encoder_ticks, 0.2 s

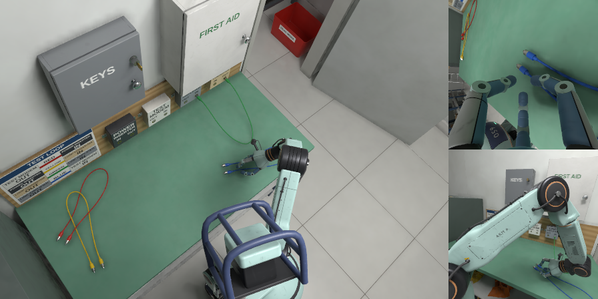R joints 51 39 105 -126 -70 -153, 368 -219 55, 34 67 -66, -30 -59 -75, 29, tips 0 -22 147, 20 12 146, -19 11 147. Torso joints 264. Base. Camera -25 466 1677, 28 -37 -89, -61 -78 13
2628,2490,3248,613,1256,308,29,0,-22,147,20,12,146,-19,11,147,264,0,0,2048

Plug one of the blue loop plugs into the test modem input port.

2622,2490,3249,615,1259,305,29,0,-23,147,20,12,146,-19,12,146,264,0,0,2048
